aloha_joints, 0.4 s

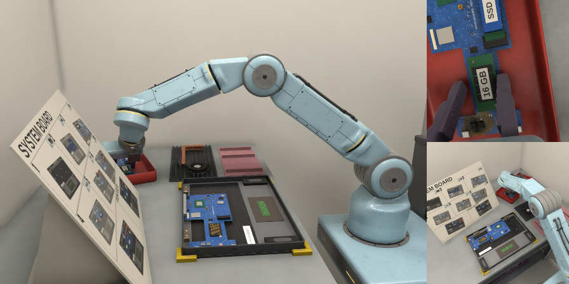R joints 4 46 -2 68 -52 68 -114, 716 -148 881, 15 -51 -85, -96 -28 0, 38. Torso joints 372. Camera 575 886 1257, -8 -95 -29, -100 9 -2
[0.062, 0.798, -0.035, 1.189, -0.912, 1.193, -1.987, 0.53, 0.372]

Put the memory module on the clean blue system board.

[0.062, 0.804, -0.035, 1.178, -0.912, 1.199, -1.991, 0.31, 0.372]
